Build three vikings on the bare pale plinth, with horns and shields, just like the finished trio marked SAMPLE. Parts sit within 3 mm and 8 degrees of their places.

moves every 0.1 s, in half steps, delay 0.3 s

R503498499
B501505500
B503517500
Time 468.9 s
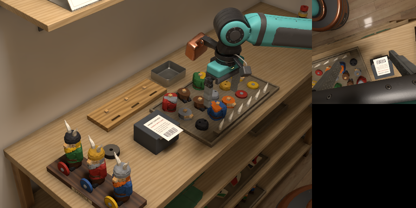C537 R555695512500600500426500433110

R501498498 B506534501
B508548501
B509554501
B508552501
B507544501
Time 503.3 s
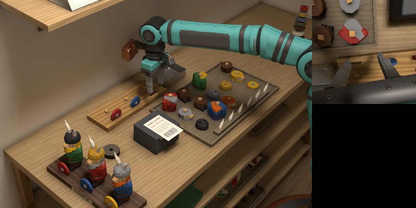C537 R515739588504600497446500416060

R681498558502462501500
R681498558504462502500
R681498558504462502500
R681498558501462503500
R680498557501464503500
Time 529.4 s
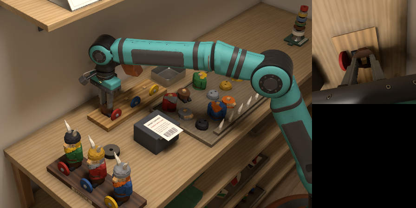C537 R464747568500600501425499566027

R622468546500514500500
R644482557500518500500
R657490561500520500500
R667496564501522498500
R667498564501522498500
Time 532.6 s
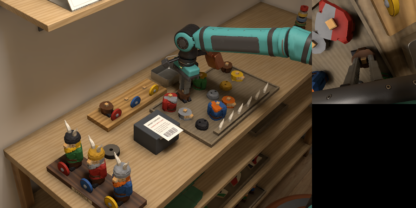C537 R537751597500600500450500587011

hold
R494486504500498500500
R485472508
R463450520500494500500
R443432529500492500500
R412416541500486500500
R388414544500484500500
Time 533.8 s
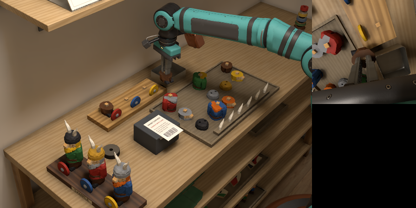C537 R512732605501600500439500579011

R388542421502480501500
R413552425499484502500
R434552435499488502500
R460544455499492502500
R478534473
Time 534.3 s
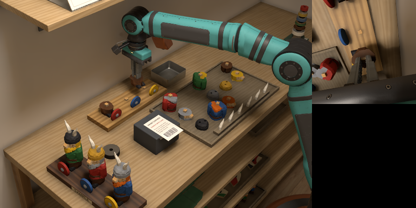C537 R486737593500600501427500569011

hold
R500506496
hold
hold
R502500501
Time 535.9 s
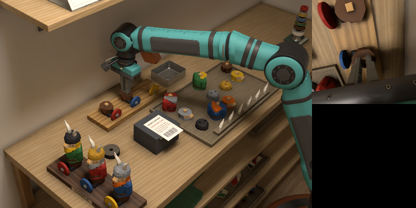C537 R481746588500600501425500566011

R503504499
R503506499
R503504499
hold
R503500499500500500516
hold
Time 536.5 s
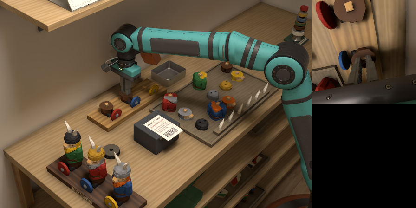C537 R481747588500600501425499566011

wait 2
R504494502
R509484505500496500500
R518472509500490500500
R537456519500482500500
R558448532500474500500
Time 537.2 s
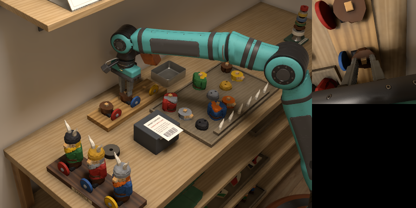C537 R481748588500600501425499566027

R586456548500464500500
R610470562500452500500
R637484576500440500500
R655492587500430500500
R668496594500418500500
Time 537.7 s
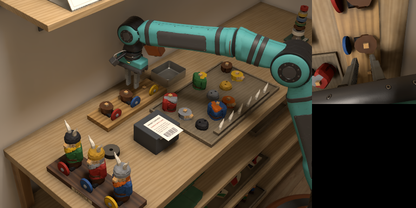C537 R490740593500600501415500553027

R673498596500408500500
R675498597500402500500
R675498597502400501500
R675498597503400499500
R673496596503400499500
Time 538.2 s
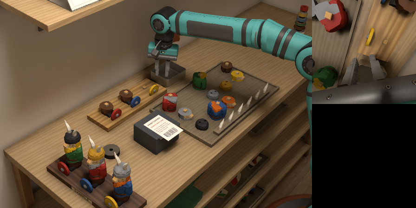C537 R522739611499600500400499502027

R673498596501406498500
R671498595501414498500
R660498587501426498500
R642498578503436499500
R614504562501448498500
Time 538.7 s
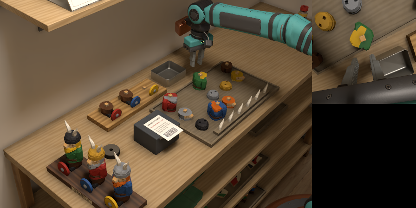C537 R556739631499600500422499438027

R589514550501458498500
R562520533501470498500
R538520522501480498500
R520514510
hold
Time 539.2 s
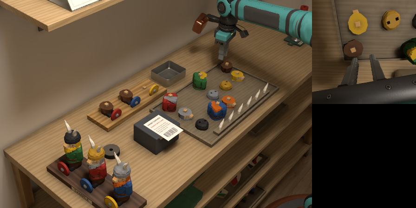C537 R582741645500600500453499412027

hold
hold
hold
hold
hold
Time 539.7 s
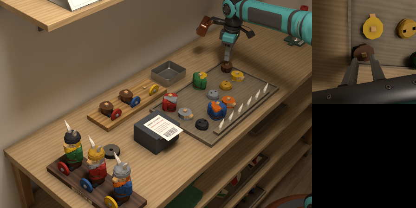C537 R586743648500600500459500409027

R499498497
R497498496
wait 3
R504506497
R504514497
R504524497
R503528499
R503526499
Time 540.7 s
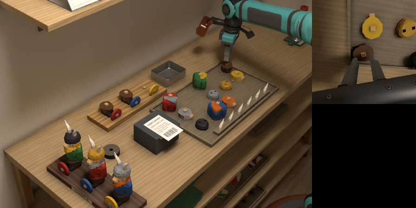C537 R585744647500600500459500409027

R501522498
R501514498
R501510498
R501506498
hold
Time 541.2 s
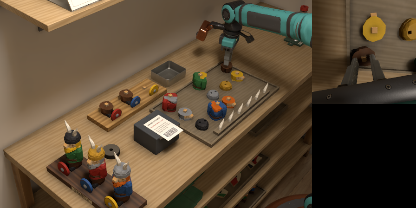C537 R586749647500600500459500409027

hold
hold
R501496498502500501473
hold
hold
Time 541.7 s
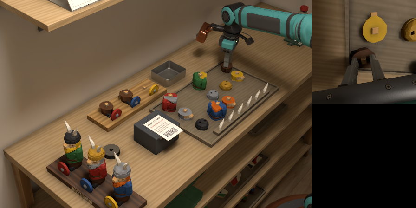C537 R586751647500600500459500409027

hold
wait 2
R485484490500510500500
R464468482499522502500
R436442468500536500500
R408422456500548500500
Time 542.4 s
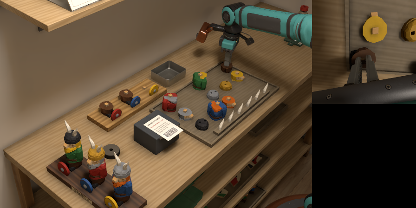C537 R585750647500600500458500409011

R379410441500564500500
R357414432499578502500
R345432426499592502500
R339454423499602502500
R336474422499610502500
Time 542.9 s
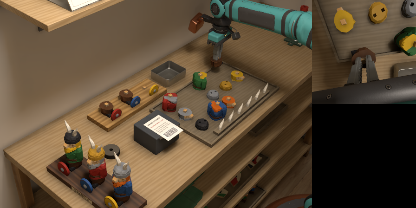C537 R567736639500600500429500430011

R334486421499616502500
R332494420499616502500
R334496421500612500500
R339502423500600500500
R348510428499588502500
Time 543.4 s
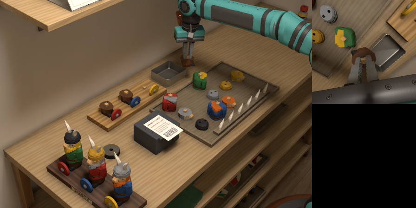C537 R533730623500600500400500499011

R372526438499572502500
R397538450499558502500
R430552465497542501500
R457556478497528501500
R479550489
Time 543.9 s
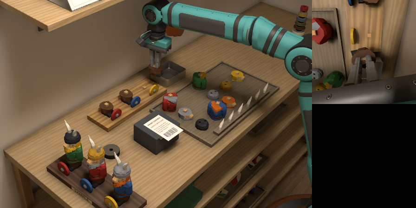C537 R504734609500600501417500556011

R493538496
R500522500
hold
R503502499
hold
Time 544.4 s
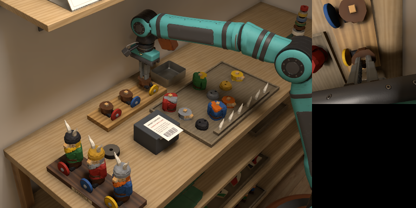C537 R498744607500600500424500566011

hold
hold
hold
R505496503
hold
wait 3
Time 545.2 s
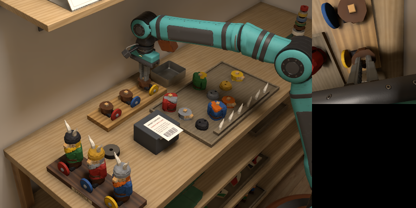C537 R498744607500600500424500565011

R503500499502500501500
R502502501
R503504499
R502504501
R502504501
R502504501
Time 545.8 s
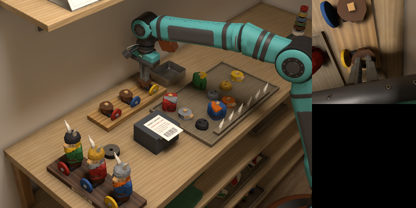C537 R498745607500600500424500565011

hold
R503502499
hold
hold
hold
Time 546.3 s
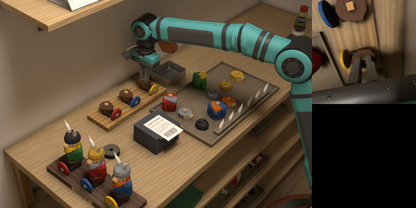C537 R498746607500600500424500565011

R503500499
R503504499
R503506499
R502506501
hold
R502500501500500500516
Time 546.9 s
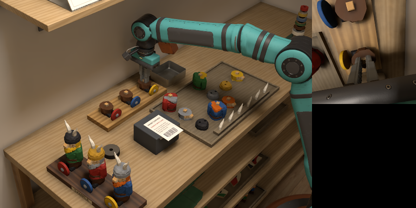C537 R498747607500600500424499565011

hold
R503498499
hold
R504496500
R509484500500496500500
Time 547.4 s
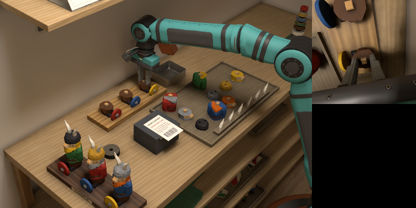C537 R498748607500600500424500565027

R519470503500488500500
R539448506500474500500
R563434509500458500500
R593434516500440500500
R618446519500422500500
R637466522500404500500
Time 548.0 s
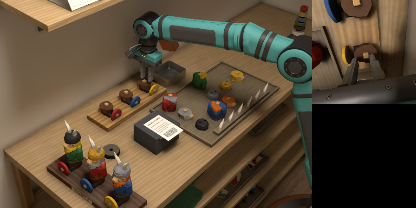C537 R502742608500600500417500556027

R648482526500392500500
R653492526500388500500
R651496525500390500500
R639498523500402500500
R621502518500416500500
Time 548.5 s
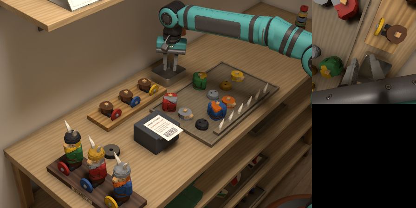C537 R529735612500600500400500495027

R594508514503436499500
R569512510503452499500
R540508505
R521504504500486500500
hold
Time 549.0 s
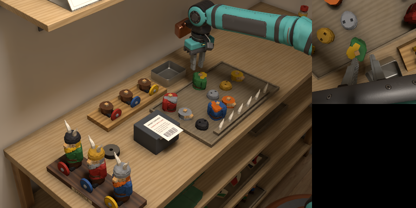C537 R552736616500600500419500441027

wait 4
R501498498
R499498497
hold
hold
hold
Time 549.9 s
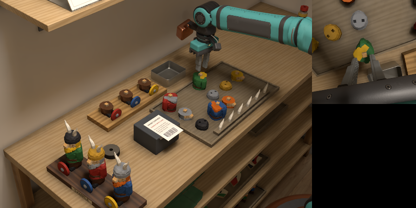C537 R554737617500600500423500437027

hold
R501506498
R501516498
R501526498
R501530498
R501528498
R501522498
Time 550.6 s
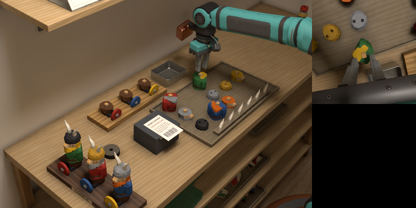C537 R554739617500600500423500437027

R501516498
R501510498
hold
hold
hold
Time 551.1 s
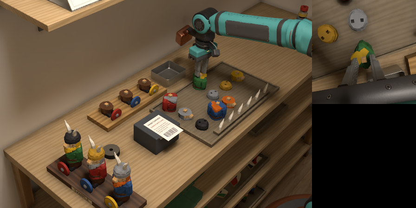C537 R554744617500600500423500437027

R502498501500502500473
hold
hold
R501498498
hold
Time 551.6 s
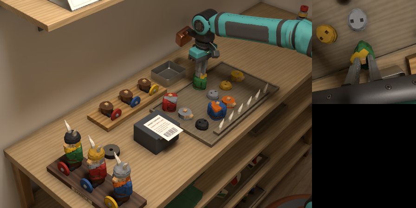C537 R554745617500600500422500437011

hold
R501486498
R497470496500502500500
R483444489500508500500
R464424478500516500500
R436416463500526500500
R411420450500534500500
R381440433500546500500
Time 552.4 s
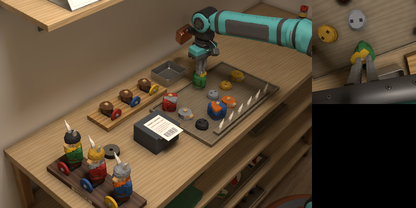C537 R552740616500600500421500439011

R360460423500556500500
R346480414500566500500
R339490410499574502500
R338496409499580502500
R338498409499584502500
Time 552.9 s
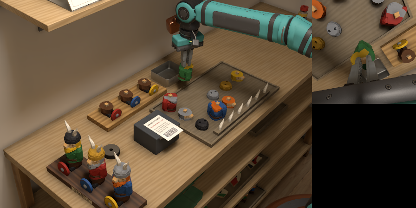C537 R531727605500600501406501465011

R337498411499584502500
R338498412499580502500
R343498412499574502500
R350500415499566502500
R367506426499556502500
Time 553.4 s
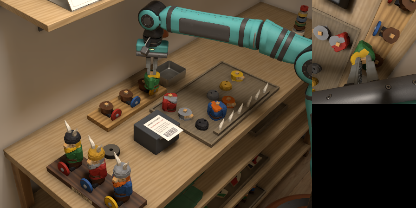C537 R498726586500600501402500520011

R388512437499546502500
R418518454499534502500
R445518468500524500500
R469512482500514500500
hold
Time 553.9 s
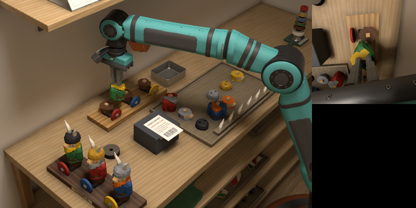C537 R469728571500600501419500559011

hold
hold
hold
hold
hold
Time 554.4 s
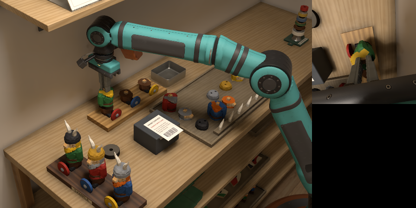C537 R463730568500600501424500565011

R505498503
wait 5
R503498499
R503500499
R503504499
R503504499
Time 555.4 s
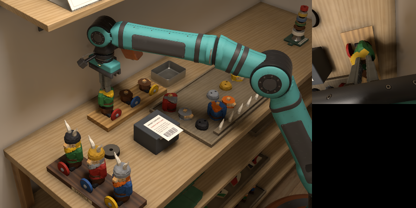C537 R464731568500600501424500565011

R503504499
R503502499
R503502499
hold
hold
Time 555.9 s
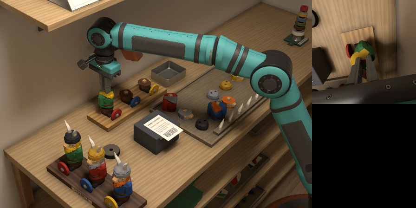C537 R464732568500600501424499565011

hold
R504496502
hold
hold
R503500499
R503504499
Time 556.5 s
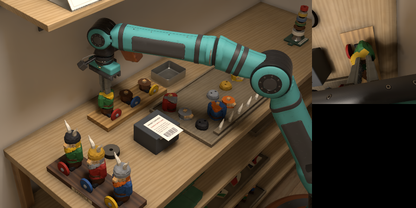C537 R464732568500600501424500565011

R503506499
hold
hold
R503498499499500502516
hold
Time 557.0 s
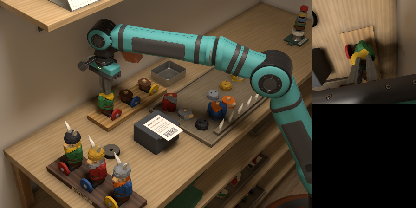C537 R464734568500600501424500565011

hold
hold
R504496502
R510484503
R521472504500502500500
R544452506
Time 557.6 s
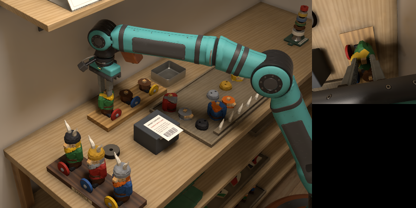C537 R464734568500600501424499565027

R570444513500504500500
R605448522500504500500
R634462527500506500500
R658482533500508500500
R669500534500508500500
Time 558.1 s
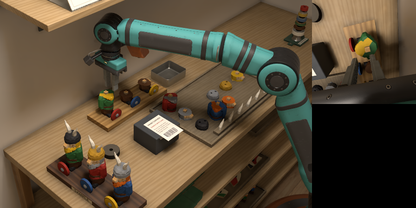C537 R473726570500600500425499567027

R672520533500508500500
R665536532500508500500
R645550528
R618554524501506498500
R582548515
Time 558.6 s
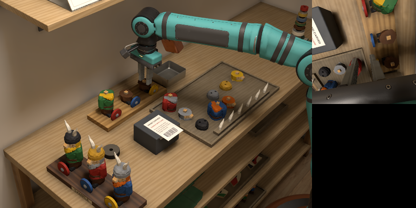C537 R505727577499600500429499571027

R553538511
R530522504
hold
hold
hold
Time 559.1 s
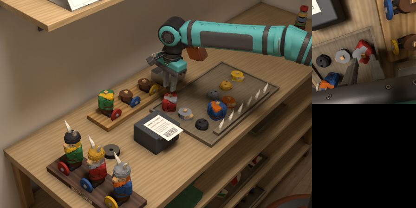C537 R522737580500600500431500572027

hold
R502504501
R502514501
R502524501
R503530499500502500500
R503528499
R502522501
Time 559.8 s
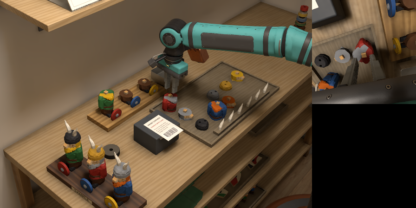C537 R522739580500600501431500572027

R502514501
R502510501
hold
hold
R503498499
